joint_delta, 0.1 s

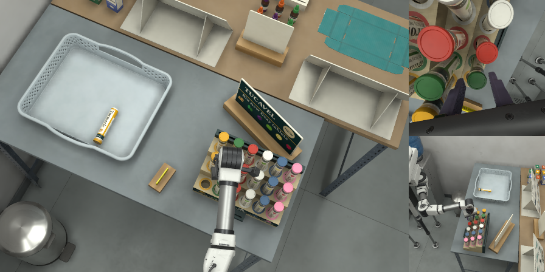R joints 80 101 -83 85 -80 98 77, 692 -340 1032, 0 0 -100, -95 -32 0, 41. Torso joints 645. Base. Camera 244 -262 2494, 37 1 -93, 19 -98 7

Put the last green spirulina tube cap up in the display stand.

R501496496504496495501500 B500500500
